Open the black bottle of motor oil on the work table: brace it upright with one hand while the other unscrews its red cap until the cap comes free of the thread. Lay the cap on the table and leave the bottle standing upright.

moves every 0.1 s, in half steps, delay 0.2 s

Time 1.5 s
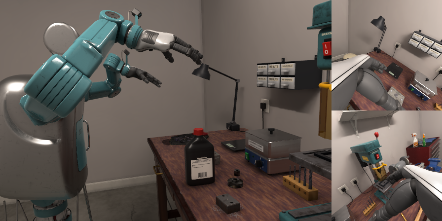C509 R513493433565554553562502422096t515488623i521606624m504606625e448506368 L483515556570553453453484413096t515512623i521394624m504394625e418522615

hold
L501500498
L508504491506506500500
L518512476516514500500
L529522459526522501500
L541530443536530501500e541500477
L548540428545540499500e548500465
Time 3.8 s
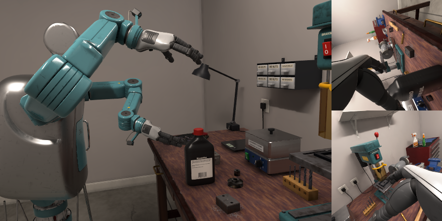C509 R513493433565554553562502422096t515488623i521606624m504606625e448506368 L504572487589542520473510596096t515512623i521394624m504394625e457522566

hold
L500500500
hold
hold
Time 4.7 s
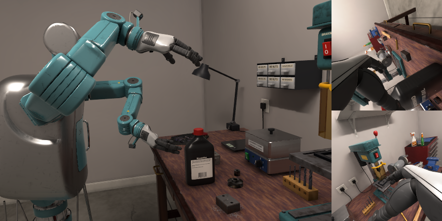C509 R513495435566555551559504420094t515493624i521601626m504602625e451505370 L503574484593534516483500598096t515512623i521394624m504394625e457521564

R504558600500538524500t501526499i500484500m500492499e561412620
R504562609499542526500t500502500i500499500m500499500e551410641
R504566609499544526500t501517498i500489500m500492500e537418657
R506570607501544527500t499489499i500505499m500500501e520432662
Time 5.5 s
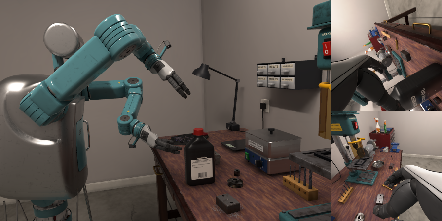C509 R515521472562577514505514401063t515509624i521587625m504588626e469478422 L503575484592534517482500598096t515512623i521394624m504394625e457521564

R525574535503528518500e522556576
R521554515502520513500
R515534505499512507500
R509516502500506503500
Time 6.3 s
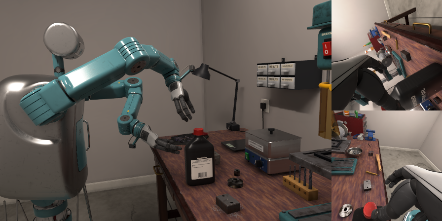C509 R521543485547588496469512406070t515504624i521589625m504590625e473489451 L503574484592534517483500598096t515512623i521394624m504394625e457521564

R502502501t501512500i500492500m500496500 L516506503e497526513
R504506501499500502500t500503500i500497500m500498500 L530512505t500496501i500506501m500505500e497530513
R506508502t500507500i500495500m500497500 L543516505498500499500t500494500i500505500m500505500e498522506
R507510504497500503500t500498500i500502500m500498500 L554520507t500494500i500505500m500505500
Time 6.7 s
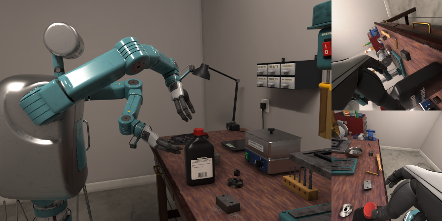C509 R521543485547588496470512406069t515505624i521588625m504590625e473489451 L504575484592534517482500598096t515510624i521398625m504397625e457524565

R507512504499500504500t500498500e506518508 L560522509t500495500i500504500m500505500
R509516505499500504500e508524506 L563524512t500495500i500504500m500505500
R512518505498500506500e508530509 L562524511500500500500t500494500i500504500m500505500
R513520506496500507500e507534516 L549518507i500504500m500505500
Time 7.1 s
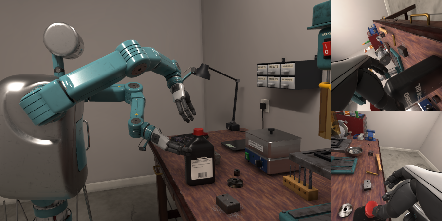C509 R522545486545589495469510405060t515510624i521585625m504586625e473491453 L515579486593534517482500598083t515502624i521405626m504404625e457528566

R515522507495500509500e505536522 L535512506t500495500i500504500m500505500e500508494
R513524506495500509500e502536525 L520506504t500495500i500504500m500505500
R513528506495498509500e503544524 L509504502t500495500i500504500m500505500
R513530506496498507500 L504504501t500495500i500504500m500505500
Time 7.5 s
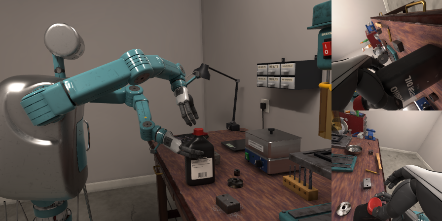C509 R525550487540591493469507405062t515509624i521585625m504586625e475498456 L526583488593534517482500598071t515496624i521410626m504410625e457531565

R512528505496500507500 Lt500495500i500505500m500505500
R507524504498500506500 Lt500495500i500505500m500505500
R506520502497500503500 Lt500501500i500505500m500505500
R504516501499500502500 Li500505500m500505500
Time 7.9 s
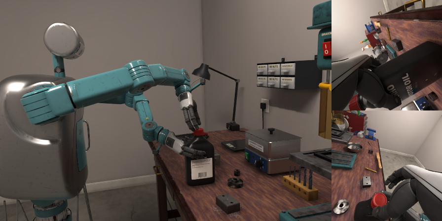C509 R527556488534593490469502405062t515509624i521586625m504586625e475506462 L527584489593534517482500598060t515490624i521416625m504416625e457531564

R504514501 Li500505500m500505500
R502510501 Lt500499500i500501500m499500500
R502508501 Lt501481499i500509499m500504499
R502506501 Lt502464493i500520496m500510497
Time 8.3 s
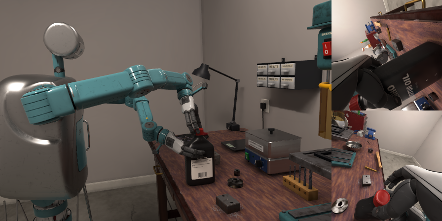C509 R528559488532594489469500405062t515509624i521586625m504586625e474510465 L527584488593534516482500598056t515491624i521421626m504421625e457531564

R502506501 Lt504454486i499529492m501516495
Li499529492
R500502500 L500502497t504455485i499532491m500519495
hold
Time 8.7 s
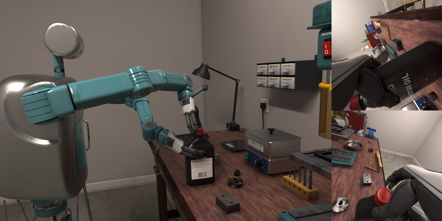C509 R528561489532594489469500405062t515509624i521586625m504586625e474511465 L527584489593534517482500598050t515487624i521422625m504421625e457531564

R500502500 L498502499
hold
hold
hold
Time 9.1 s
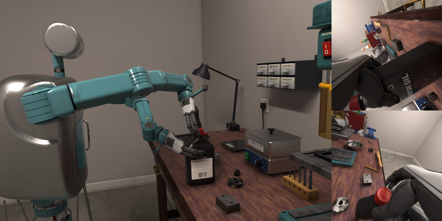C509 R528561489533594489469500405062t515509624i521586625m504586625e474511465 L527584488593534517482500598049t515487625i521423625m504422625e457531564

R501500498t500505500i500494500m500495500e503508497
R503500500500498500500e504508495
Rt500505500i500494500m500495500e501504496
R501498498500498500500t500504500i500495500m500495500
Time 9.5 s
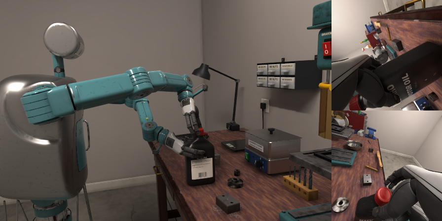C509 R529561489533594490469500405060t515509624i521584625m504584625e474511465 L527584488593534517482500598049t515487625i520423625m503422625e457531564

R501498498500498500500t500504500i500495500m500495500 L499502502
R500500500500496500500t500504500i500495500m500495500
Rt500504500i500496500m500495500
R500500500500498500500t500504500i500496500m500495500
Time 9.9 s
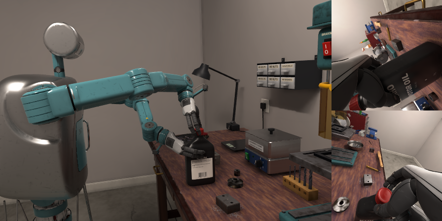C509 R529561488533594490471500404046t515515624i521577625m504577625e475512464 L527584488593534516482500598049t515487625i520423625m503422625e457531564

R500500500500498500500t500504500i500496500m500495500
R500500500500498500500t500504500i500496500m500495500
R500500500500498500500t500499500i500496500m500495500
R500500500500498500500i500496500m500500499
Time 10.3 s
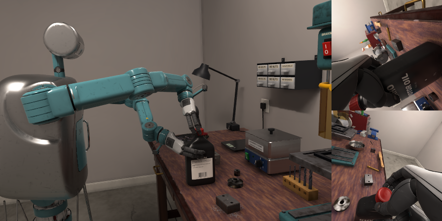C509 R529561489533594491472500404038t515519624i521572625m504572625e475511463 L527584488593534516482500598049t515487625i520423625m503422625e457531564

Rt500505499i500499500m500499499
Rt501512498i500497499m500497499
Rt501515497i500495498m500495499
Rt501510498i500495499
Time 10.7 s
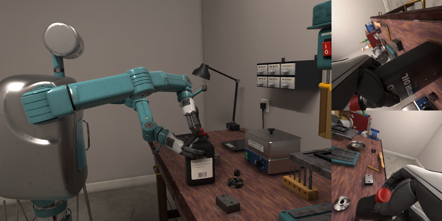C509 R529561488533594491474500404035t515519624i521569625m504570625e475511463 L527584488593534516482500598049t515487625i520423625m503422625e457531564

hold
Rt500505499i500497499m500497499
Rt500500501i500500499m501500500
R500500503500502500500t500499500i500501500m500501500
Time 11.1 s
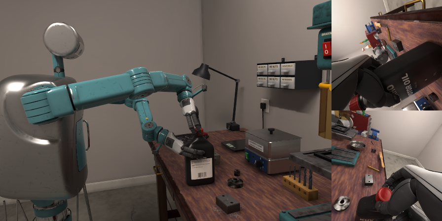C509 R529561488533594491474500404033t515522624i521569625m504570625e475511463 L527584488593534516482500598049t515487625i520423625m503422625e457531564

R499500504500504500500t500499500i500502500m500502500
Rt500498499i500502500m500502500
Rt500497500i500503500m500503500
Rt500498500i500503500
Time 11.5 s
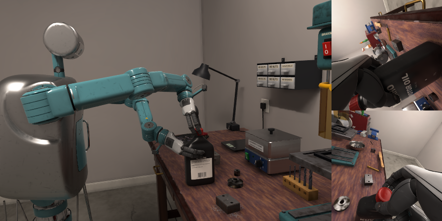C509 R529561489533594491473500404036t515520624i521570625m504572625e475511464 L527584488593534516482500598049t515487625i520423625m503422625e457531564

Ri500502500
Ri500502500m500502500
R500500500t500503500i500498500m500497499
Rt500505500i500496500m500494499
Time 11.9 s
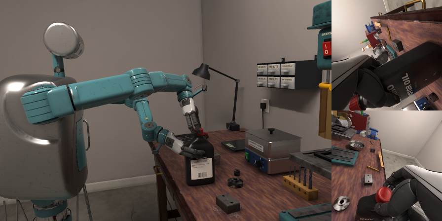C509 R529561489533594490472500404042t515518624i522574625m504575626e475511464 L527584488593534516483500598049t515487625i520423625m503422625e457531564

R500500500500498500500t500505500m500495500
R500500500500496500500t500504500i500496500m500499500
Rt500501500i499501500
R502500501500498500500t502521495i499488497m500493498
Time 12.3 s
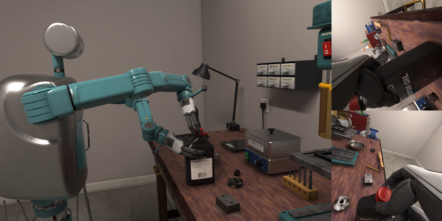C509 R528561489533594491472500404035t515521624i522572625m504572625e475511464 L527584488593534516483500598049t515487625i520423625m503422625e457531564

R502500501500496500500t504541484i499474491m501486495e504504493
R500500500500488500500t507551472i499465485m501480492e511504478
R500500497500480500500t505545478i499469488m501483494
R500500497500470500500t504540482i498472490
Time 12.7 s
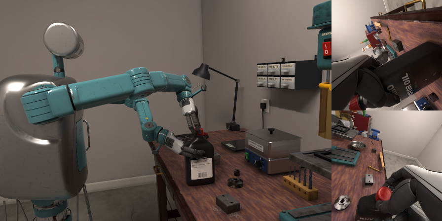C509 R529561489533594491475500403031t515524624i521570625m504571625e475511462 L527584488593534516483500598049t515487625i520423625m503422625e457531564

R500498497500464500500t502542480i494472489m501483494
R501498496500462500500t503547475i491473488m501481493e510474451
R500500497500462500500t505551471i497467485m501479492
R498502499500460500500t504551471m502480492
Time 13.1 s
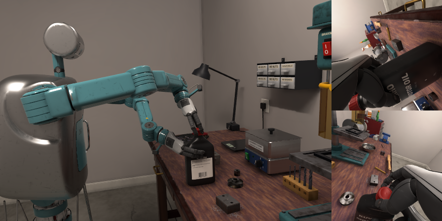C509 R529561489534594498494500400029t517525624i523568625m503570624e478509454 L527584488593534517482500598049t515487624i520423625m503422625e457531564

R498502499502460501500
R500502497502460501500m503482493
R500500497502460501500
R500500500503460500500t495550471i499467485
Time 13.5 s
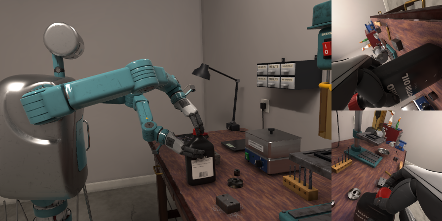C509 R529561489534594505518499402027t522525624i521568625m502568624e480505445 L527583489593534517482500598049t514487624i520423625m503422625e457531564

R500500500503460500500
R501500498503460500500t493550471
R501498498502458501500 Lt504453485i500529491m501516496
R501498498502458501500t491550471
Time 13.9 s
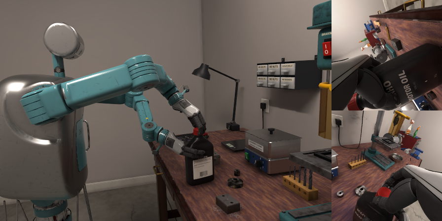C509 R529561489530594515547499412026t526526624i522567625m503567624e481502436 L527584489592534518481500598050t515488624i520424626m503423625e457531564

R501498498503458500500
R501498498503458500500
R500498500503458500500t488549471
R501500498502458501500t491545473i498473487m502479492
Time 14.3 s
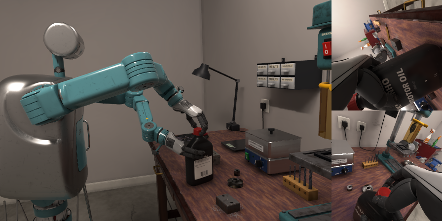C509 R529561488525594523569499427025t527527624i522567624m503567623e481501427 L527584489592534519480500598051t516489624i521423626m504423626e457531563

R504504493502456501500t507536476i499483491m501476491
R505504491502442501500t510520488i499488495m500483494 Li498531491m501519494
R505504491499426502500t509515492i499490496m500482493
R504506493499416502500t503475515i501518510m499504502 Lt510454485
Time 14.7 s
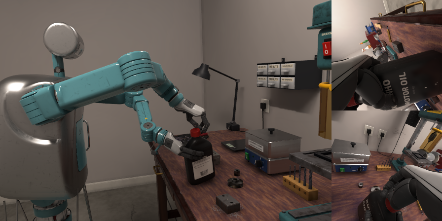C509 R529560489518594529586500448000t511558610i520542615m505562623e480501418 L526584487593534516483500599050t510487624i522423626m504421626e457531563

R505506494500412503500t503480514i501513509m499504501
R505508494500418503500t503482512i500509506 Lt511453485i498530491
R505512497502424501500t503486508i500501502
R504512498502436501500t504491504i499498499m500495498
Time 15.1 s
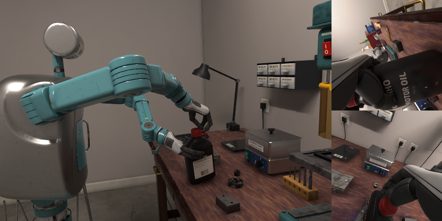C509 R529559489497594533600500508000t512557616i521550623m505564626e477504404 L527584488593534516483500599050t511488624i522423626m505422626e457531564

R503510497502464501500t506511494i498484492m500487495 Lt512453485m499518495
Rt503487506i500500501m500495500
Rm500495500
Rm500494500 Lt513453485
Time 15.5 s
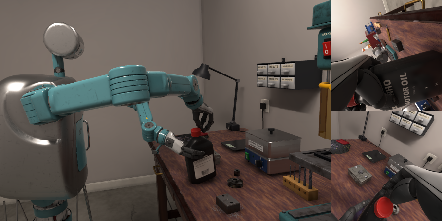C509 R529560489484594530588499548000t512557618i521549624m504563625e477510401 L527584488593534516483500598050t511488624i522423626m505422626e457531564

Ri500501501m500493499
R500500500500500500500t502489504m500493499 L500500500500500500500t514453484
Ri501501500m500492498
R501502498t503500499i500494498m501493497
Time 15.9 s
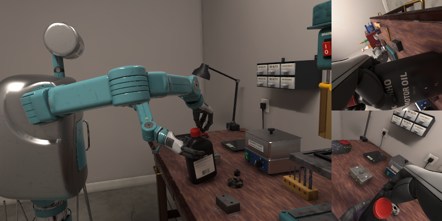C509 R529559489484594530587499550000t512553620i521550625m504559627e477510401 L527584488593533516483499598050t511488624i522423626m505422626e457531564

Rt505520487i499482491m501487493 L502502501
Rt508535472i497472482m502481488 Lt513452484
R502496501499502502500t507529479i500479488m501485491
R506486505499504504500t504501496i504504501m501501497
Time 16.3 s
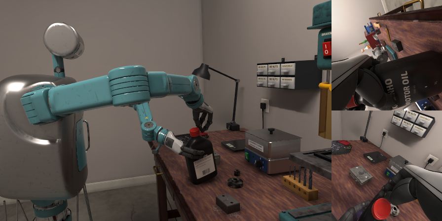C509 R529559489484594530586498550000t511552620i521546624m504557627e477510401 L527583488593533517483498599051t513488624i522423626m504422625e457531563

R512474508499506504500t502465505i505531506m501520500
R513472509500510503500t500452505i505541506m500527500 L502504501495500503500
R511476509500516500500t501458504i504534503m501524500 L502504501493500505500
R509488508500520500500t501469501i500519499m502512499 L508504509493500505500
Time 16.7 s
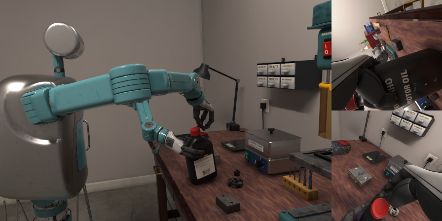C509 R530557490483594530587500549000t511553617i521545623m502559625e477508403 L527583488593533517483498598050t516489624i522423626m504423625e457531564

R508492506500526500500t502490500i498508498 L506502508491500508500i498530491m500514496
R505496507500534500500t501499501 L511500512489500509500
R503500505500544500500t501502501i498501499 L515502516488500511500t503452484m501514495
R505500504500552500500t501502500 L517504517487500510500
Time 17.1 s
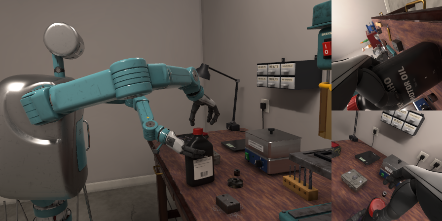C509 R533553492486594532592501538065t512505623i525585627m504586625e477505405 L528584489592536515483501599050t522489625i521423625m504425625e456531565

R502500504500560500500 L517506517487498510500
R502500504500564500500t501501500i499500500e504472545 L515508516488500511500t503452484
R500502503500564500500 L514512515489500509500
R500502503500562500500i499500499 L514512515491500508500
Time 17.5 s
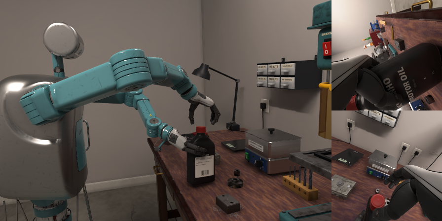C509 R533552493499594535600501500065t514506624i523587626m504587625e477500410 L530583491589544512482509598050t520489624i519423625m503424625e456531568

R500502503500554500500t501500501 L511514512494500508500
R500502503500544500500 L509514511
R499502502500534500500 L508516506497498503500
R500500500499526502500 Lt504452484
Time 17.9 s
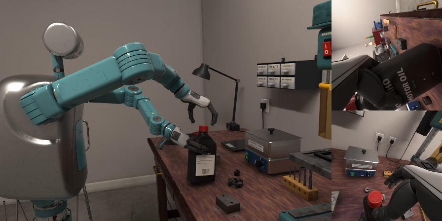C509 R534552493514594532591500458065t515507624i521586625m504587625e478496421 L532583493586550509482514597050t517488624i518423625m503424625e455531570

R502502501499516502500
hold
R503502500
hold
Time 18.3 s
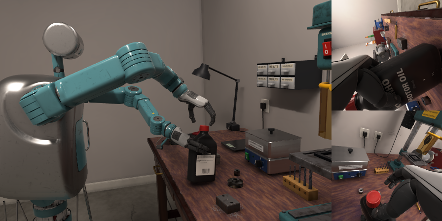C509 R533552493520594528581500441065t515507625i521587625m504587625e479495427 L532583493586550509482515597050t516488624i518423625m503424625e455532571

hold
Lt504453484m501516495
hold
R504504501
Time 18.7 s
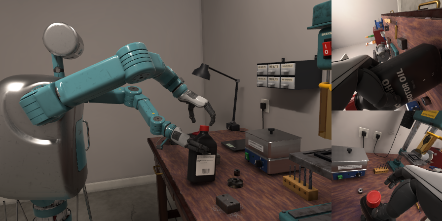C509 R533552493520594528580500441065t515507625i521587625m504587625e479495427 L532583493586550509482515597050t516488624i518423625m503424625e455532571

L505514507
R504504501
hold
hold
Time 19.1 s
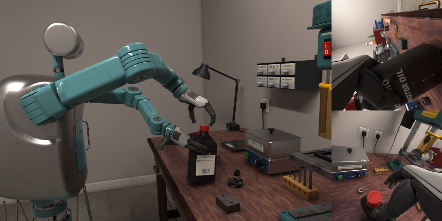C509 R534553493520594528581500441065t515507625i521587625m504587625e479495428 L532583493586550508482515597050t515488624i518423625m503424625e455532571

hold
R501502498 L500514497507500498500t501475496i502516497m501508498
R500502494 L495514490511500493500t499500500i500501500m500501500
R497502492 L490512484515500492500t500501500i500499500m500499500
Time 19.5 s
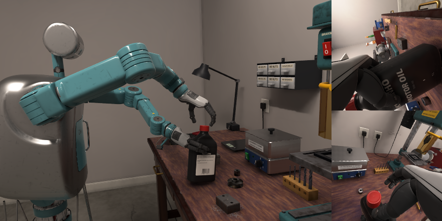C509 R534553493520594528581500441065t515507625i521587625m504587625e479495428 L532583493586550508482515597050t515488624i518423625m503424625e455532571

R493502489 L489508485516500490500t501501500i499499500m500499500
R492500488 L489500482515500489500t502500500i499498500m500498500
R490500487 L489498485512498489500t501501500i499498500m500498500
R489502488 L490498487506496492500t500506500i501492500m500492500e504494480
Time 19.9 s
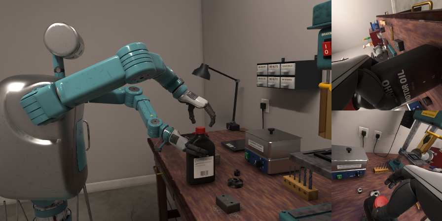C509 R533553492520594528581501441065t515507625i521587625m504587625e479495426 L530585491588546512482509598055t514491624i518421625m503422626e456532567

R492502488 L494500492504494495500t500509500i503487500m501488500
R492502488 L498500493504488495500t500509500i503487500m501488500
R492502491 L500500494503482497500t500504500i502494500m501494500
R495502493 L501500496503478497500i501499500
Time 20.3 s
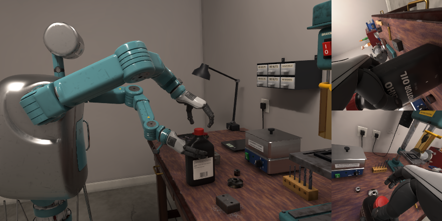C509 R531553489520594528581500441065t515507625i521587625m504587625e478494423 L528584488591538517480503598069t515497624i519412625m503413626e457531563

R497500495 L500500497503478497500t500499500i501501500
L500500497501480498500t500499500
L500498497501484498500
hold
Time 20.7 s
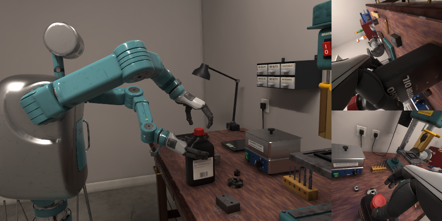C509 R530553488520594528581501441065t515507625i521587625m504587625e478494421 L528584488588536531466501594079t515501624i521406625m504407626e458532557

hold
hold
hold
hold
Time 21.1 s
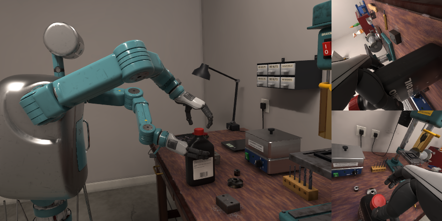C509 R530553487520594528581501441065t515507625i521587625m504587625e478494421 L528584488586535537460501592079t515500624i521407625m504407626e458533554

R497500500
hold
hold
hold
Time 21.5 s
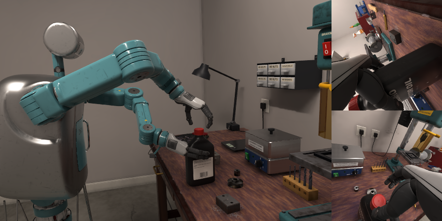C509 R530553487520594528581501441065t515507625i521587625m504587625e478494421 L528584488586535537460501592079t515500624i521407625m504407626e458533554

Rt500501500i500498500m500499500 L500502500500502500500t500495500i500505500m500505500
R500502503t500508500i500493501m500497500 L500502503498506499500
R499508504t500501500i500498501m500499500 L499500504498510499500t500495500i500505500m500505500
R499512504i500501500 L499500507500512500500t500495500i500505500m500505500
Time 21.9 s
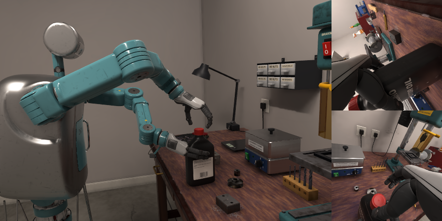C509 R529553488520594528581501441064t515507625i521586625m504586625e478494421 L528584488586535537460501592076t515499624i521408625m504408626e458533554

R499518502 L499500507t500495500i500505500m500505500
R499520502e500500506 L499500504t500495500i500505500m500505500
R500522503e503506508 L500500503t500495500i500505500m500505500
R500520503e503508503 Lt500495500i500505500m500505500
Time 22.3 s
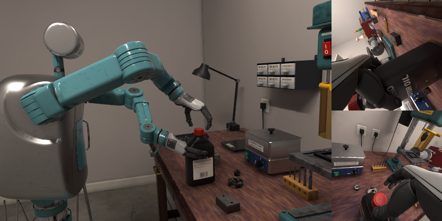C509 R529555488520594528581500441061t515509625i521584625m504585625e478495422 L528584488589535531467501594063t515493624i521415625m504415626e458533558

R500518500 Lt500496500i500505500m500506500
R500516500 Lt500493500m500503499
R502510501 Lt502475497i500515498m500508498
R499506502 Lt503459489i499525494m500513496
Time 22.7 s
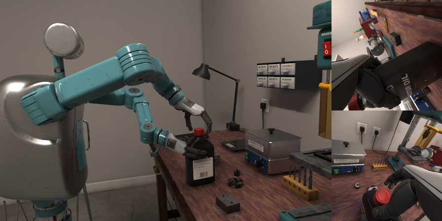C509 R529560488520594528581501441062t515508625i521585625m504585625e479497423 L528584489589535531467501594055t515489624i521420626m504420626e458533558

R500504500 L500502500t504455486i499529493m500516496
R500504500 L500504500t504455485i499531492m500519495
Li499531491
hold
